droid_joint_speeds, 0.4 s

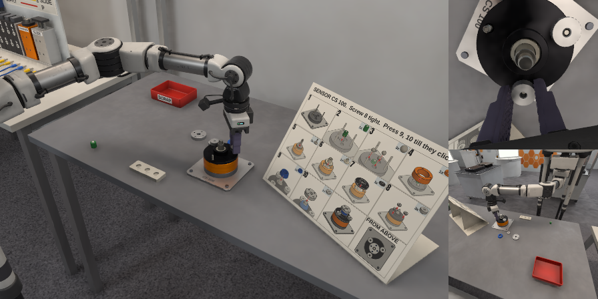R joints 9 97 93 70 -98 -90 -34, 692 -438 87, 0 0 -100, 70 71 0, 24. Torso joints 662. Base. Camera -76 -910 693, 69 46 -57, 55 -83 0

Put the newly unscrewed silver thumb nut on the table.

[0.01, 0.01, -0.01, -0.02, -0.01, -0.02, 0.01, 0.85, 0.000, 0.000, 0.000, 0.000]
